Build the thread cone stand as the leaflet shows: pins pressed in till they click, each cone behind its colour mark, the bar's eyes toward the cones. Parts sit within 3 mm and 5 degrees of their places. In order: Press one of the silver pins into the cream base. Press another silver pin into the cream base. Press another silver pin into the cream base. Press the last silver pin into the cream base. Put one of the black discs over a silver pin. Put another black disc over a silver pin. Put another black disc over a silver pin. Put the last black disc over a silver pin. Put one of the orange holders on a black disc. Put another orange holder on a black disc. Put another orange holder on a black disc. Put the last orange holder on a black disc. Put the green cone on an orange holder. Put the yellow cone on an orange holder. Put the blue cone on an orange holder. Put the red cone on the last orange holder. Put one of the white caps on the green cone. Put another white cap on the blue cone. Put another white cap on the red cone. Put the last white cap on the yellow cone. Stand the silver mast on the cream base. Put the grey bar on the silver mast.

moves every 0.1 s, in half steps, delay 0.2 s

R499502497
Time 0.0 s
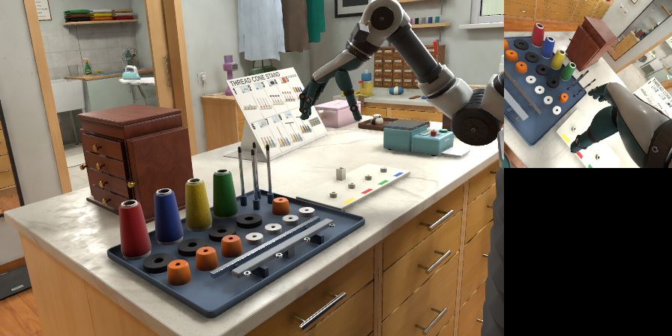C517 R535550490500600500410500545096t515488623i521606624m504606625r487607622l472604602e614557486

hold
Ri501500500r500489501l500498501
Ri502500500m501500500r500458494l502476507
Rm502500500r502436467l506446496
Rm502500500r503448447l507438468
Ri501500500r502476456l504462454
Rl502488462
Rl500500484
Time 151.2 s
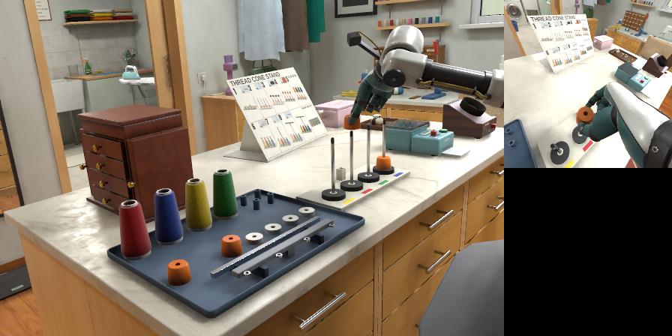C517 R554559523454588511523500597020t515523624i515569625m507545563r490543556l478541551e633545448

R498504499
R497506498
R497508498
R498510499
R498514499
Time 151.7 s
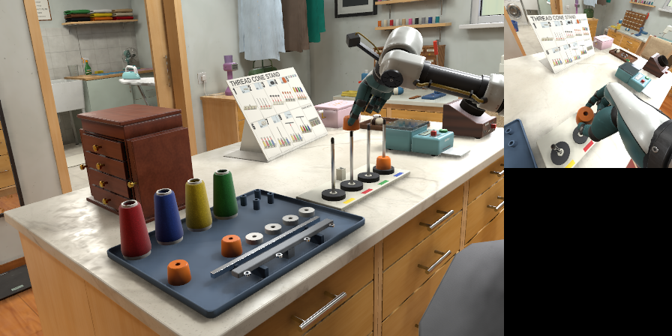C517 R554560523454588511523500597020t515523624i515569625m507545563r490543556l478541551e632547448

R498522499
R498540499
R499560497
R499582497
R497594498
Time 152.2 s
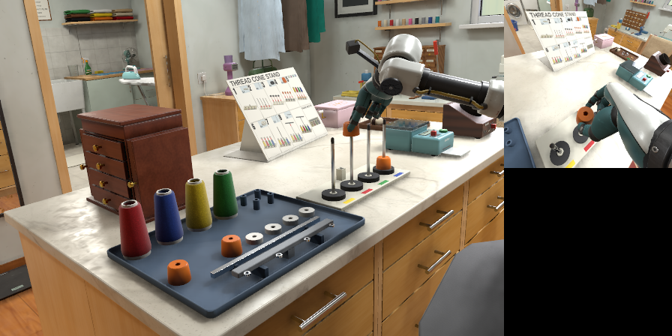C517 R553565523454588511523500597020t515523624i515569625m507545563r490543556l478541551e632549447

R497600498
R497598498
R498582499
R498560499
R499532497
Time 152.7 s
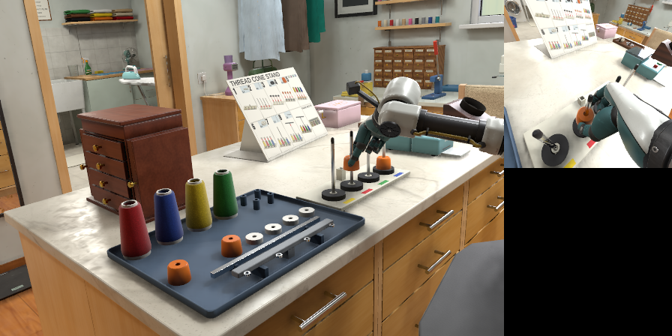C517 R553588523454588511523500597020t515523624i515569625m507545563r490543556l478541551e630564440

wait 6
Rt501507499i501493499
R498500499t499500500i500499500
Rt500498500i500502500
R497496501t500496500i500504500
R497476498t500491500i500510500m500499503r500499502l500499502
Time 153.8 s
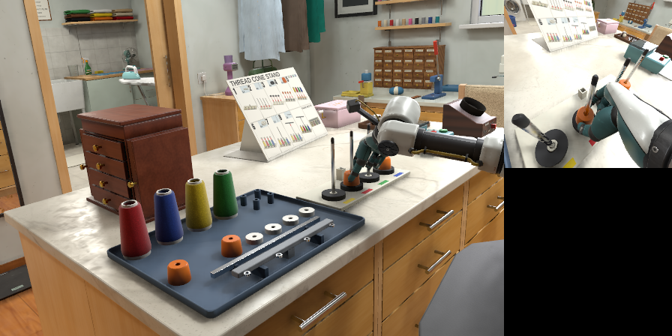C517 R554596523454588511523500597021t515522624i515570626m507545563r490543556l478541551e628569437

R498448499m500499507r501496504l500499504
R498416499t500495500i500506500m500498507r500499505l500499503
R498394499m500500506r500499503l501499505
R496384495500498500500m500500505r500501504
R492390490498496499500l501499504
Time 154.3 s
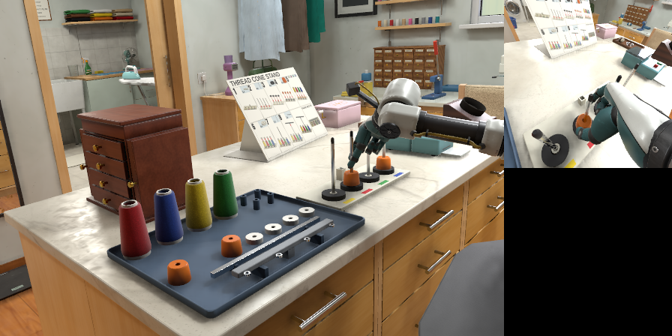C517 R553583523454588511523500597034t515513624i515580626m507543569r490541560l478540554e631562441

R484410484498492499500r500501503
R473436475500486500500r500500502
R457466459500478500500m500500501l500500501
R442486445500472500500r500499501
R427506431500464500500r500499501
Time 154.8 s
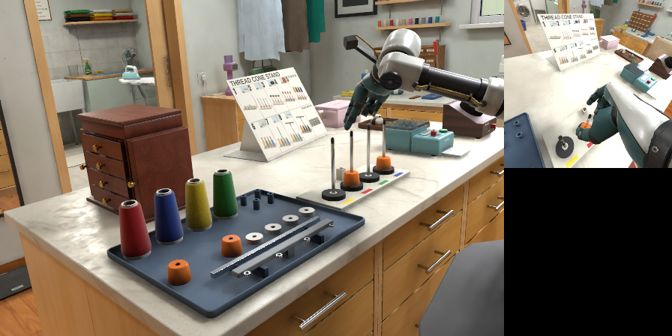C517 R550561520454588508518500598034t515513624i515580626m507543574r490542564l479539559e631549447

R419522425500460500500
R417532421500460500500r500499501
R417534421500460500500
R417532421500458500500
R418532422500458500500
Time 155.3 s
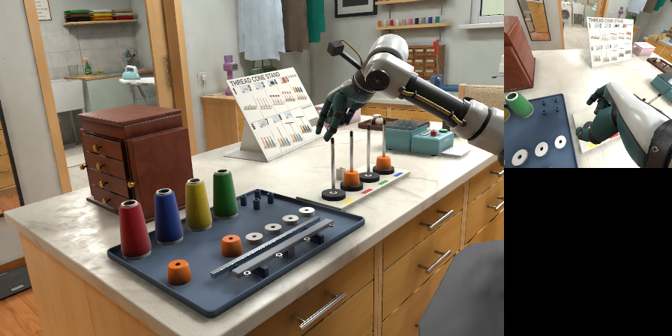C517 R531563500454588492484500599034t515513624i515580626m507543574r490540566l478539560e619564445

R418532419500458500500
R418532419500460500500
R417532421500460500500
R418532422500460500500
R418532419500458500500
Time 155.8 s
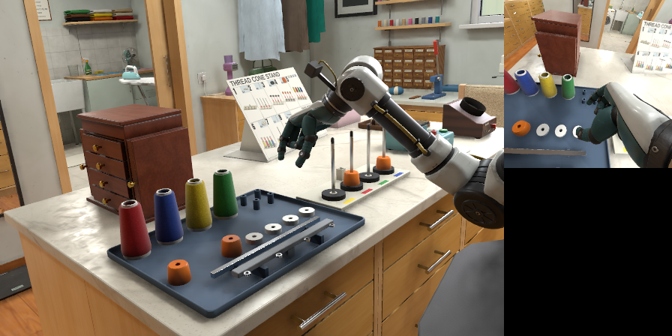C517 R512570481459588478452500588034t515513624i515580626m507543574r490540566l478539560e595580435

R419532420500460500500
R418532419499460502500
R418530419499460502500
R418532419500458500500
R418530419500458500500
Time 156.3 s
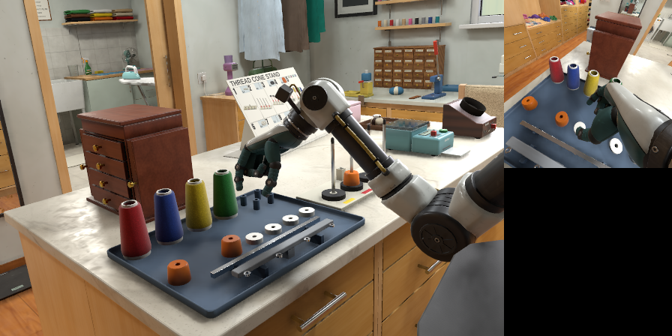C517 R489579459471588463422500562034t515513624i515580626m507543574r490540566l478539560e571587420

R418532419500460500500
R418530419502460501500
R419530417502460501500
R425528423502464501500
R438524436500470500500
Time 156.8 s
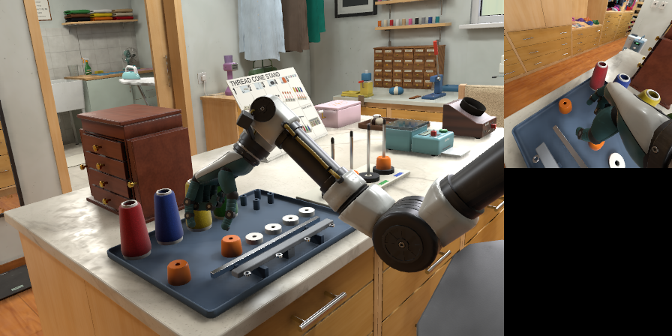C517 R470587440485588455406500533034t515513624i515580626m507543574r490540566l478539560e551583406

R456518453500478500500
R477510475499488502500
hold
R501500498
hold
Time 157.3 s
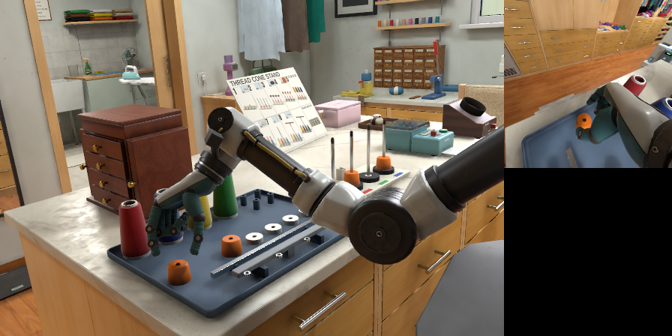C517 R456592426496588453400500509034t515513624i515580626m507543574r490540566l478539560e540576400

hold
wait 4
R504502498
hold
hold
hold
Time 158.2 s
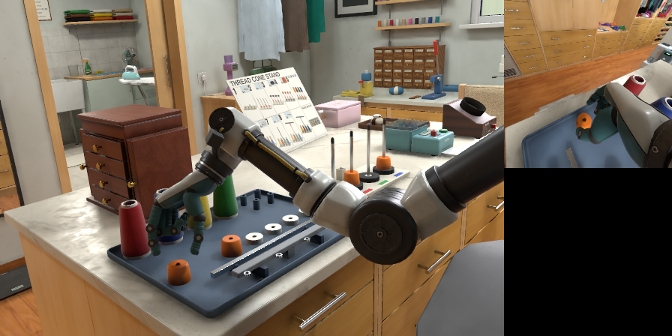C517 R456592426495588453400500509034t515513624i515580626m507543574r490540566l479539560e541576400

R501524498503500499500
R504544498
R503548495
R501532498
R501518498
R501508498
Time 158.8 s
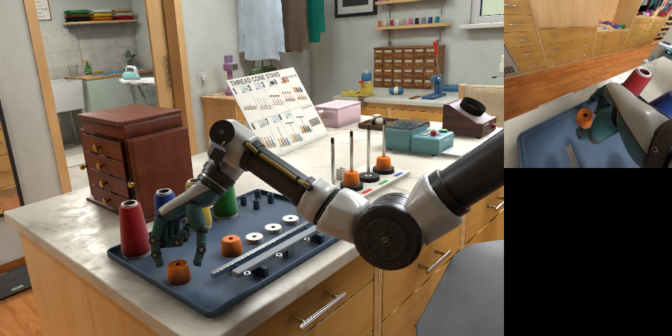C517 R457597426496588454400500509034t515513624i515580626m507543574r490540566l478539560e542578399

hold
hold
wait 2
Rt500505500i500495500
hold
R499502497t500505500i500495500
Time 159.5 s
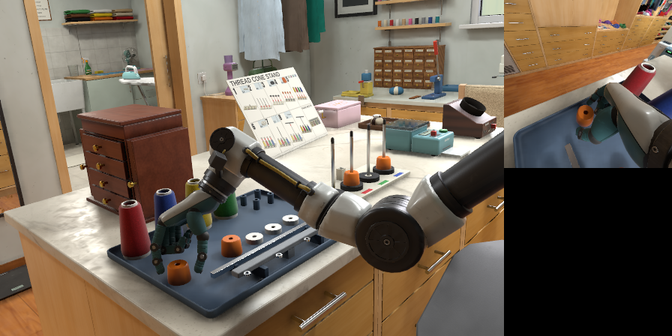C517 R457601426496589454400500509034t515513624i515580626m507543574r490540566l479539560e543579399

Rt500504500i500495500
Rt500504500i500495500
Rt500504500i500494500
Rt500504500i500494500
Rt500501500i500499500
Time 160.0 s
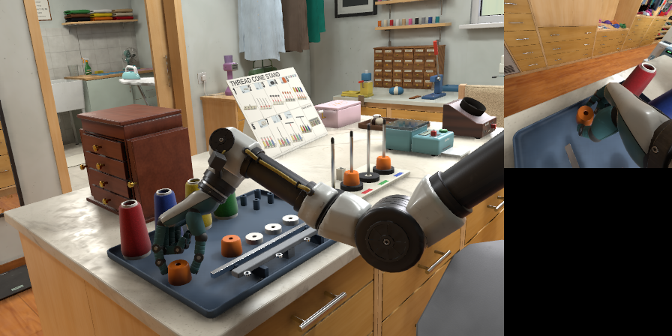C517 R457601426496589454400500509023t515520624i515572626m507543574r490540566l479539560e543578399

Rt500505499i500495498m500500499r500500499
Rt501510498i501489497m500500497r500500497l501500497
Rt501514497i502485496
R501498498t501514497m500500497r500500497
R504488500500502500500t501515497m500500497r500500497l501500497
R509474505500504500500m500500497
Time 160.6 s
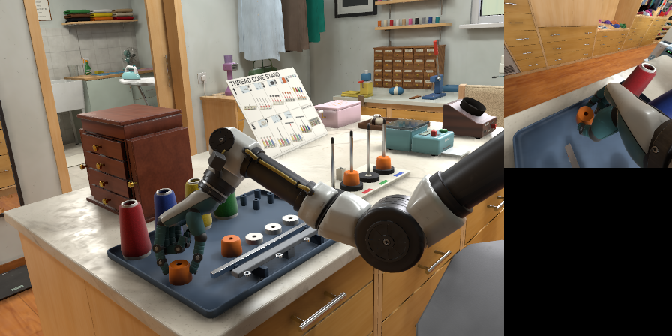C517 R457601426496589454400500509020t515522624i515569625m507543572r490540564l479539558e543578399

R526468522500514500500t501514497m500500497r500500497
R546464541500524500500m500500497r500500497l500500498
R564464556500532500500
R573462566500536500500m500500497r500501498l500501498
R579462572500540500500
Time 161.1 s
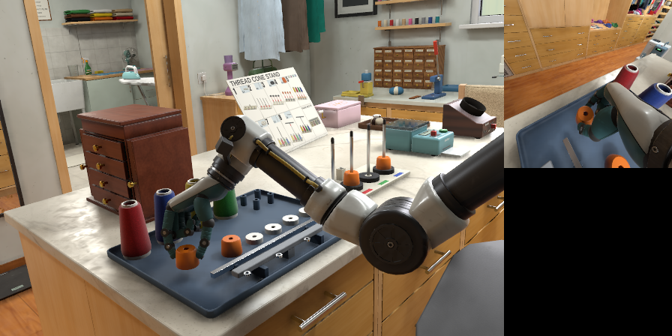C517 R461595431491589454402500519019t515522624i516569625m507543567r490540560l479539554e546581401

R577462571500540500500
R575462570500540500500m500501498r499501499l500501499
R575462570499540497500
R577462571499542497500
R577462571500540500500m500501499r500501499l500501499
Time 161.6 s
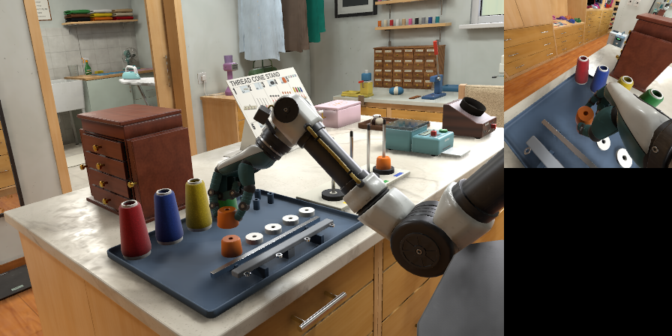C517 R478585448477588459412500548019t515522624i516569625m507543565r491540558l479540552e561587410

R576462568500540500500
R576462568500540500500
R573462569500540500500r500502499
R575462570501540498500
R575460570501542498500
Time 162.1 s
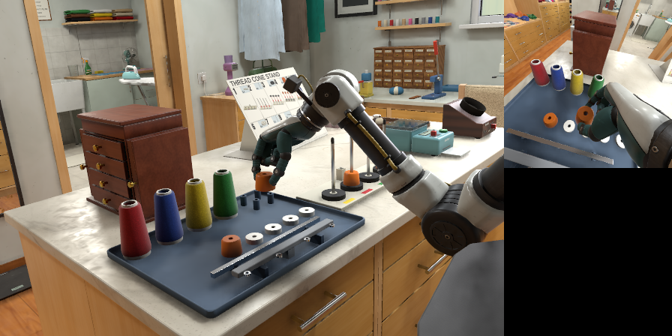C517 R499574469463588471438500579020t515522624i516569625m507545563r490542556l478542551e579586424

R575460570500542500500
R574462567500540500500
R575462570500540500500
R573462569501540498500
R572464568501540498500
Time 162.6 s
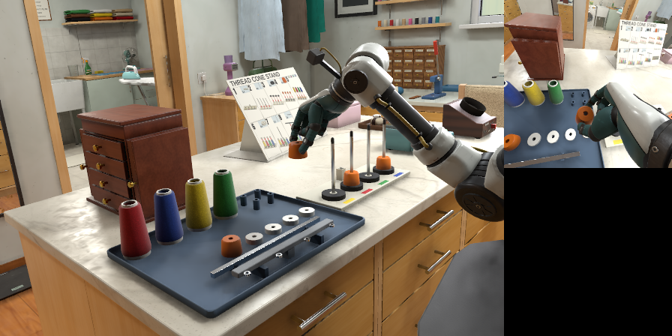C517 R519564488456588486471501596020t515522624i516569625m507545563r490543556l478542551e599577438

R567474563500538500500
R560488556500534500500
R542508539501524498500
R525522521501514498500
R509522508
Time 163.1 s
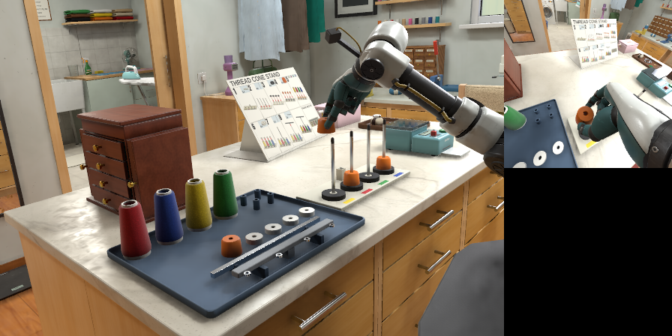C517 R537556506454589501505501600020t515522624i516569625m507545563r490543556l478542551e614564446

R502510501502502501500
hold
hold
hold
hold
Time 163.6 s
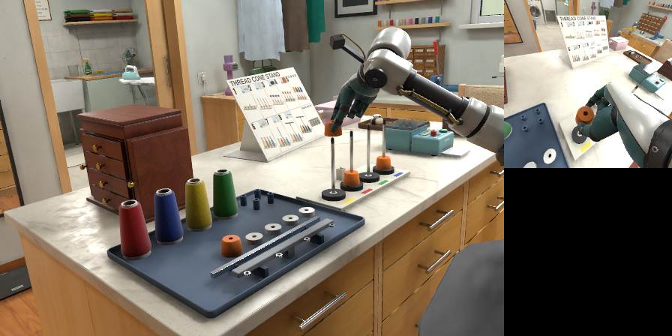C517 R540560509454588505511500599020t515522624i516569625m507545563r490543556l478542551e618563445

hold
hold
hold
R497500498
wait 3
R497504498
R495506497
R495510497
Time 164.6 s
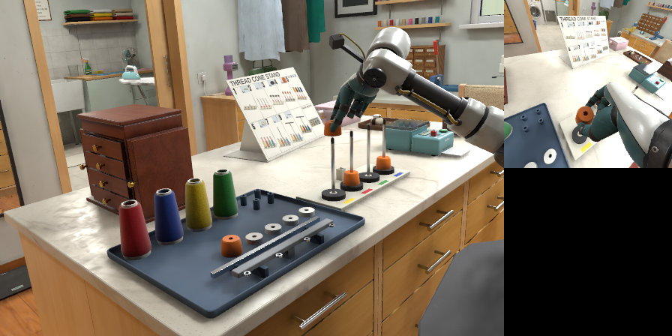C517 R540559509454589505511500599020t515522624i516569625m507545563r490543556l478542551e617563445

R498512496
R499516497
R499520497
R498540499
R498560499
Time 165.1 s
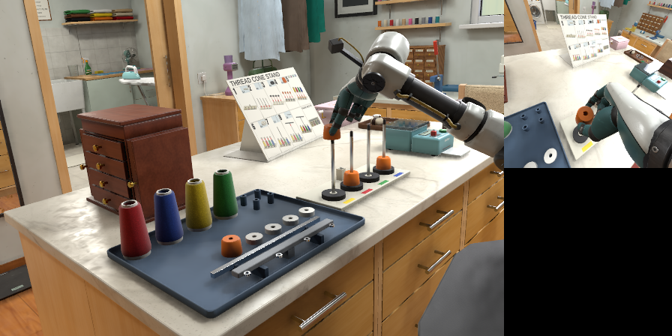C517 R539562509454589505511500599020t515522624i516569625m507545563r490543556l478542551e617565445

R498580499
R499594497
R499602497
R498598499
R498582499
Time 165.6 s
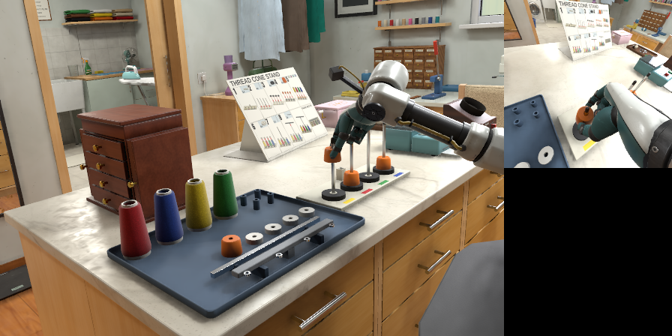C517 R539578509454589505511500599020t515522624i516569625m507545563r490543556l478542551e620571439

R499560497
R499532497
hold
R498502499
hold
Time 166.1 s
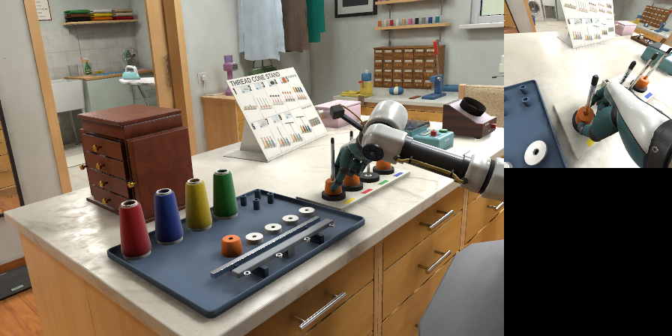C517 R540596509454589505511500599020t515522624i516569625m507545562r490543556l478542551e619579432

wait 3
Rt501507499i501493499
R498500499t500501500i500499500
Rt500498500i500502500
R498496499t500496500i500504500
R498476499t500491500i500509500m500499503r500499502l500499501
R498448499i500509500m500499506r500496503l501497503
R497418498t500495500r500499505l500499504
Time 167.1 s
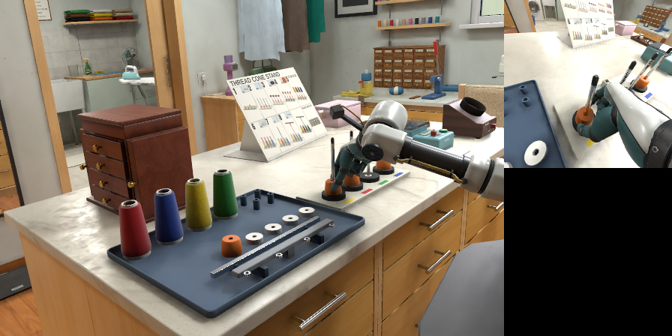C517 R539595509454589505511500599025t515519624i516573625m507545563r490543556l478542551e619579432

R498396496t500499500m500500506r500499503l500499503
R496388495m500500506r500501505l500501504
R493390491498498499500r500499505l501499504
R484410484498494499500r500499505l501499504
R474440473500490500500m499500501r500500502
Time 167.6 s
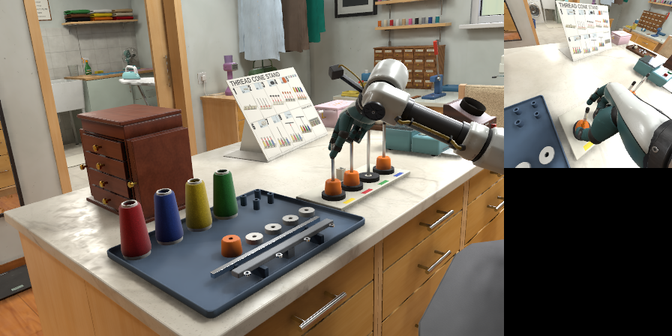C517 R539572508454588505511500599035t515513624i516581625m507544572r490541562l478540556e619570440

R454474457500482500500r500500501
R439500441500476500500
R428522430500472500500
R425538426500470500500
R423546425500468500500
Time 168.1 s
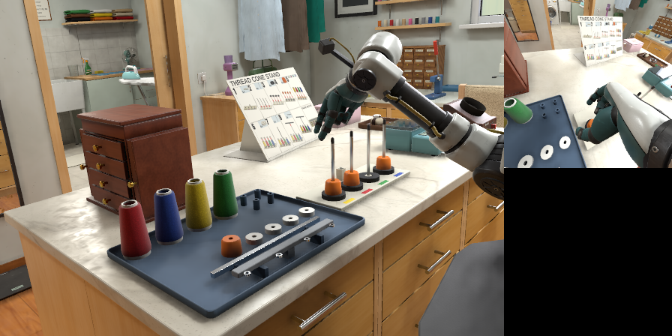C517 R529562498454589498497500600035t515513624i516581625m506544574r490540566l479539559e607572442

R425548426500470500500
R422548424500470500500
R422548424500470500500
R423546425502468501500
R425546423501468503500
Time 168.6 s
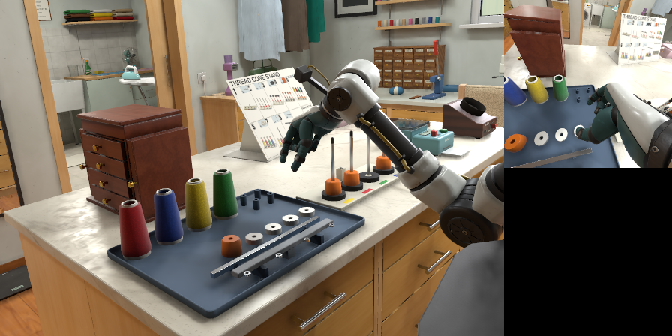C517 R509573479456589486470501595035t515513624i516581625m506544574r490540566l479539559e586586427

R426546424499470502500
R426548424500470500500
R425546426500470500500
R429542428500472500500
R442534441500478500500
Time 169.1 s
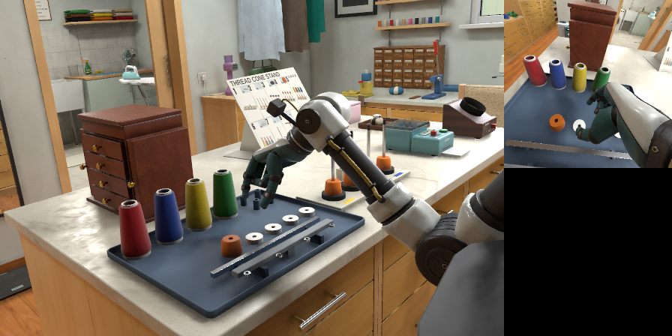C517 R490585459461588474445500583035t515513624i516581625m506544574r490540566l479539559e568592407

R460526458500484500500
R479514476
hold
hold
hold
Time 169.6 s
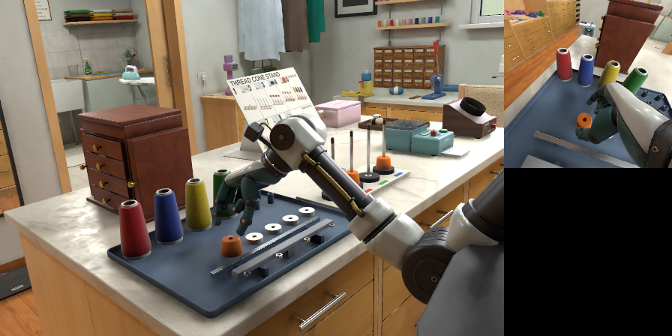C517 R479592448466588468433501574035t515513624i516581625m506544574r490540566l479539559e559592396

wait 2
R501500498502498501500
hold
R499502497500500500500
R499502497
hold
R501512498
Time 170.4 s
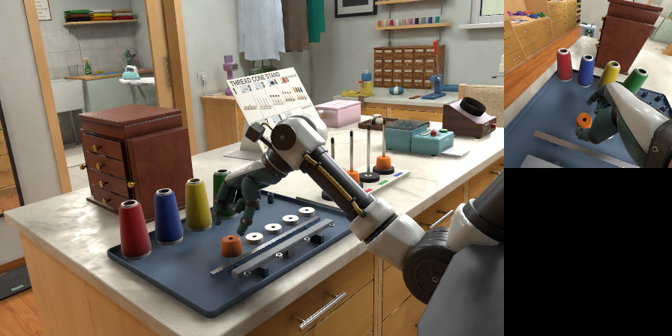C517 R479592448465588468433500574035t515513624i516581625m506544574r490540566l479539559e559592396

R504534498
R504546498
R502540497
R499526497502500501500
hold
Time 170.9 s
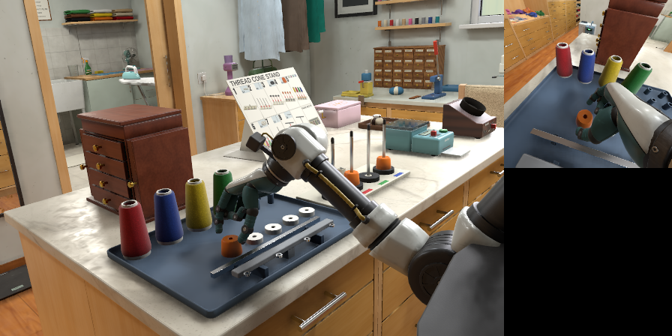C517 R479597448466588468433501574035t515513624i516581625m506544574r490540566l479539559e562593395

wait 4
R501500498
hold
hold
R502502497t500505500i500495500
hold
Rt500505500
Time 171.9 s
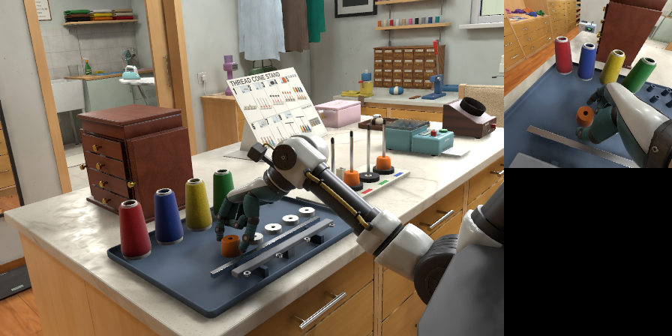C517 R479600448465588469433500574034t515513624i516580625m506544574r490540566l479539559e563594394

Rt500504500i500495500
Rt500504500
Rt500504500i500496500
Rt499504500i499496500
Rt499504500i499495500
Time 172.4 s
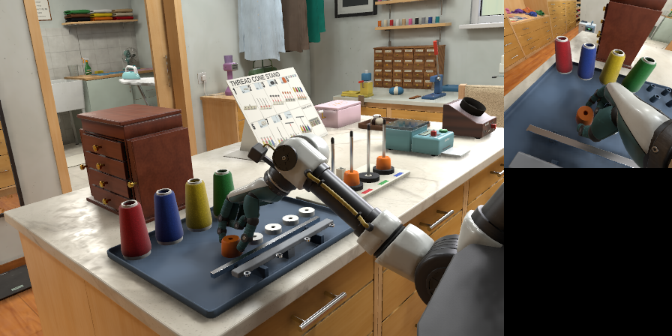C517 R479601448465588469433500574024t515520624i516573625m506544574r490540566l479539559e563594394

Rt500502500i500498500
Rt501507499i501493499m500500499r500500499l500500499
Rt501512497i501488497m501500497r500500497l500500497
R499498497t501514497i501486497l501500497
R499476497t501515496i502484496m500500497r500500497
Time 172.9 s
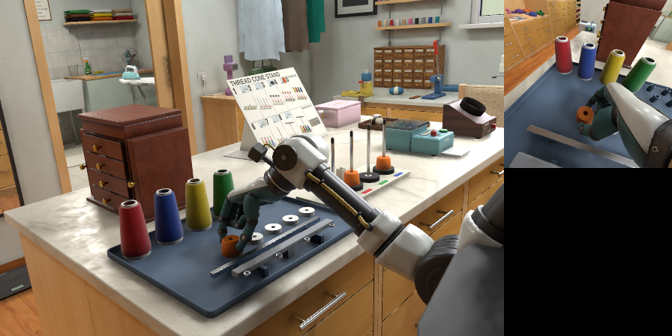C517 R479600448465588469433500574021t515522625i515572626m506544573r490540565l479539559e563594394

R502450501t501515497m500500497r500500497l501501497
R511436509500504500500m500500497
R523438520500508500500m500500497r500500497
R544442540500516500500m500500497r500500497l500500498
R563444558500524500500
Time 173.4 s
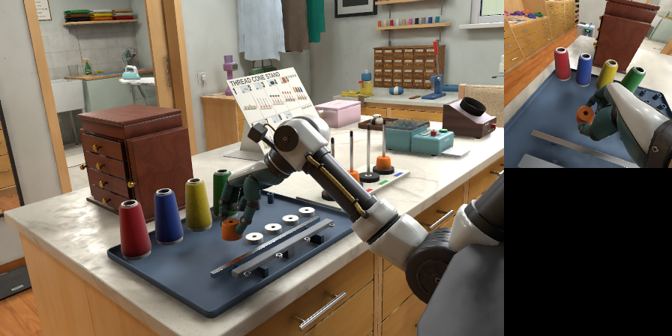C517 R481591450465588469434500575019t515523624i516571625m507544568r490540561l479540554e561592396

R574452567500528500500m500500497r499501498l500501498
R577458571500528500500
R578460573500530500500
R578460573500530500500t502515497m500501498r500501499l500501499
R577462571500530500500
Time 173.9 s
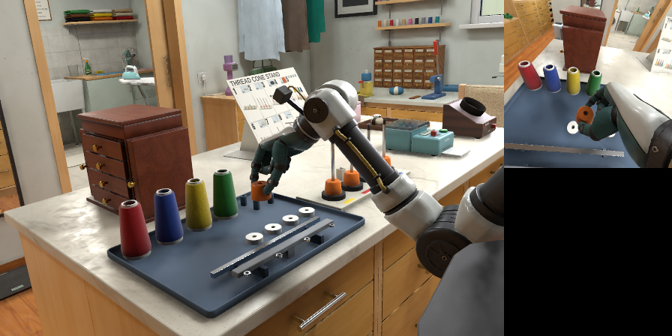C517 R497578466459588478452500588019t515523624i516571625m506544564r490541558l479541552e570591412

R577460571501530498500
R577460571501530498500r500501499
R578460573500530500500
R578460573500532500500
R576460572500532500500
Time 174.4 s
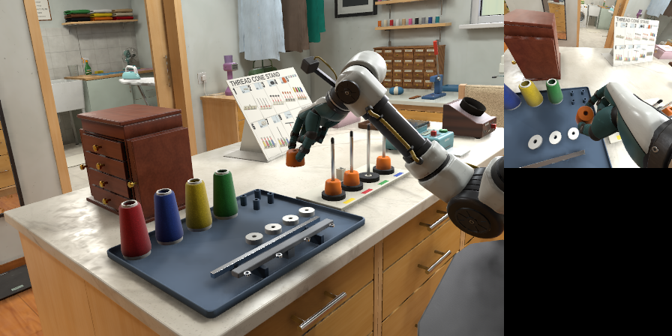C517 R517567486455588490478500597020t515523624i516571625m506545562r490542556l478542551e591583431

R574460571500530500500
R576460572500530500500
R578460573501530498500
R576460572501530498500
R576460572502532501500
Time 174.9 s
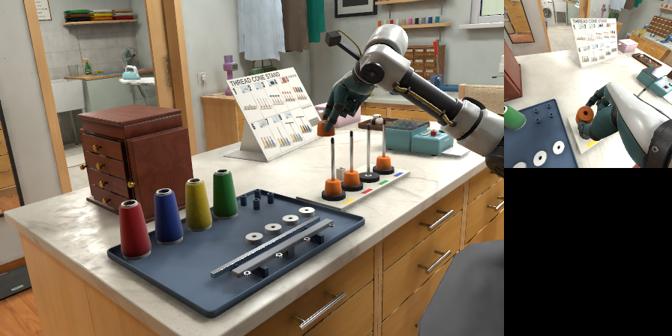C517 R537557506453588502505500600020t515523624i516571625m506545562r490542556l478542551e613565445

R574460571502532501500
R576464572501530498500
R572470570501530498500
R560488561500526500500
R547508546500520500500
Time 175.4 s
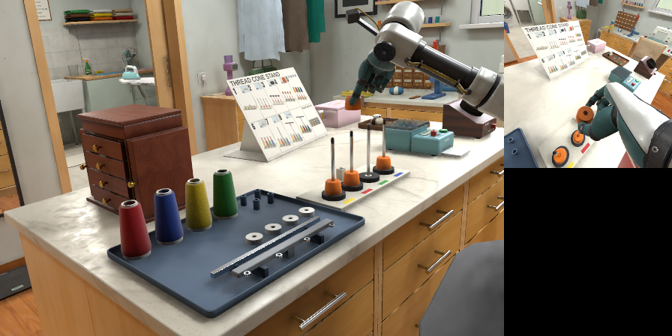C517 R557547525456588515532500595020t515523624i516571625m506545562r490542556l478542551e624550450

R534538534501514498500
R525556524503512499500
R515564514
R507554504
R501534498
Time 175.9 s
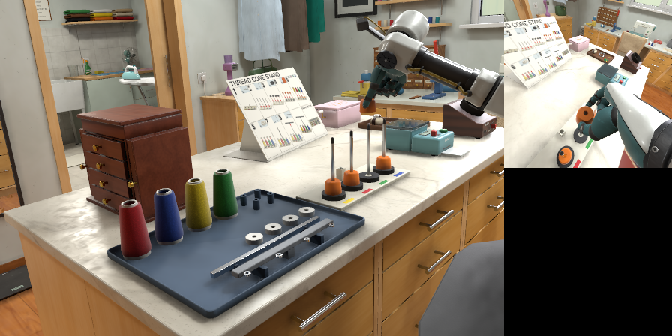C517 R568553536458588522546500589020t515523624i516571625m506545562r490542556l478542551e626549450

hold
hold
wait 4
R498504496
R498506496
R498508496t503515497r500501500
